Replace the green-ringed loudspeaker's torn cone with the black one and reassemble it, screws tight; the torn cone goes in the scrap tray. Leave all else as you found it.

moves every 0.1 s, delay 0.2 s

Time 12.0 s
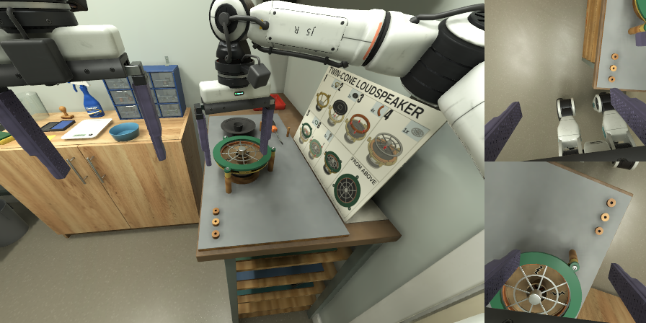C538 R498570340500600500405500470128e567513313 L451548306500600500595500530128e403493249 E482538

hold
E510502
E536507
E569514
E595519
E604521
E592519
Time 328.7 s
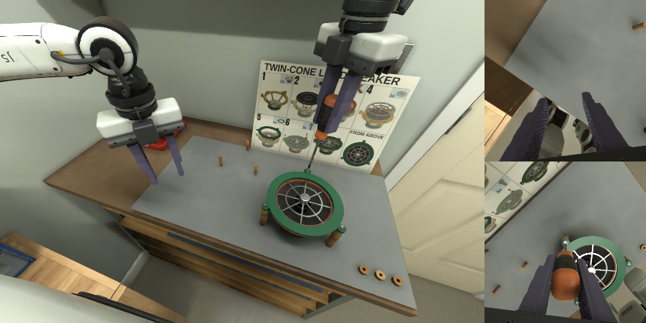C545 R546560334500600500556500417029e583498269 L457586321500600500590500543049e387518292 E515545

R499501500500443500500
R500500499500443500500
R500500499500443501500
R500500499500442501500
R500500500500442500500
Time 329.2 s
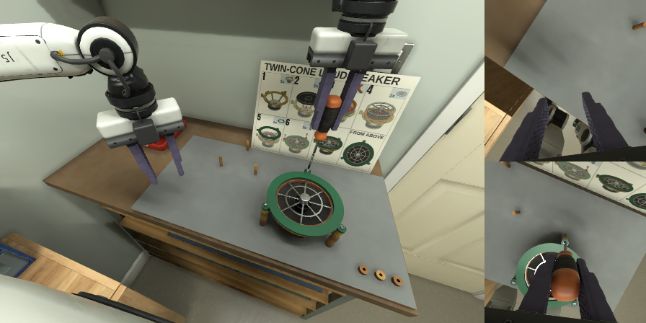C545 R546560334500600500599500511029e585503271 L457586321500600500590500543049e387518292 E515545

R500500500500443500500e501504502
R500500500500443500500
R500500500500443500500
R500500500500442500500
R501500500500442500500
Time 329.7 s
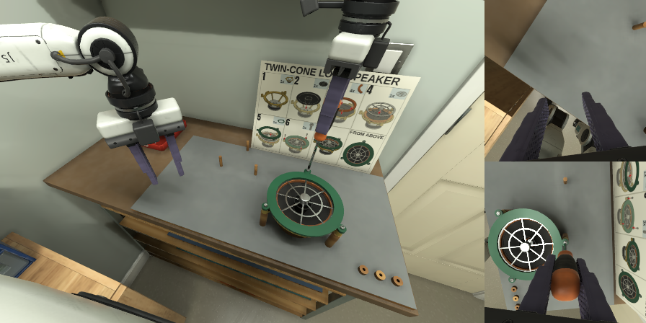C545 R546560334500600500536500593029e586506272 L457586321500600500590500543049e387518292 E515545

R500500499500443500500
R500500499500443500500
R500500500500442500500e500503501
R500501501500442500500
R500501500500447500500
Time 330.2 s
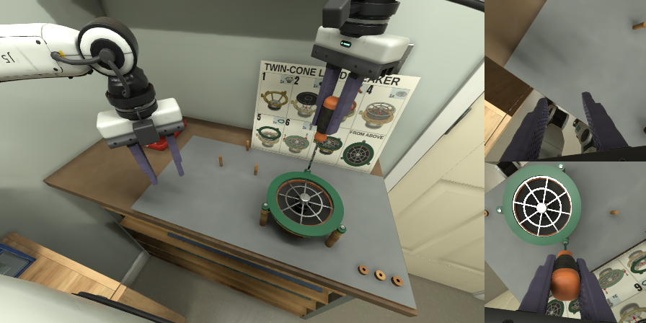C545 R546560334500600500433500575029e588510273 L457586321500600500590500543049e387518292 E515545

R500503500500467499500
R500505500500488499500
hold
hold
hold
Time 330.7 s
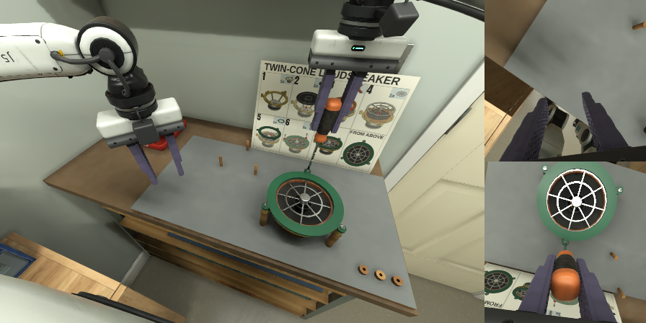C545 R546561334500600500402500521029e588512274 L457586321500600500590500543049e387518292 E515545

R501502500500525500500
R501502500500549500500
R500502500500557500500
R500502500500558500500
R500502500500559500500e499492497
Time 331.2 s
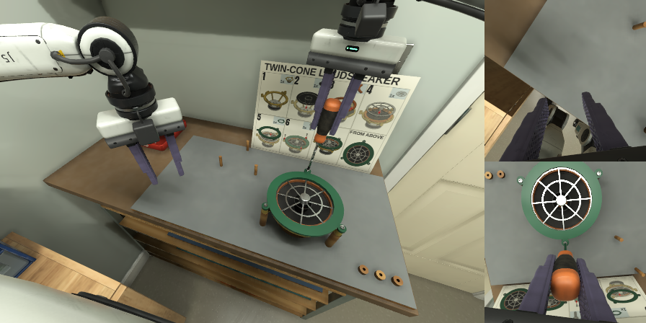C545 R546562334500600500429500570029e588511274 L457586321500600500590500543049e387518292 E515545

R500502500500559500500
R500502500500559500500
R500502500500558500500
R500502501500558500500
R499502501500559499500
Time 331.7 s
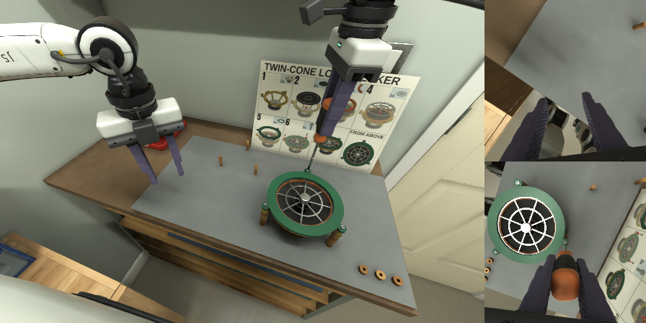C545 R546561334500600500530500595029e587507272 L457586321500600500590500543049e387518292 E515545

R500502501500559500500e497491497
R500502500500558500500
R500502500500559500500
R500502501500559500500
R500502501500558500500
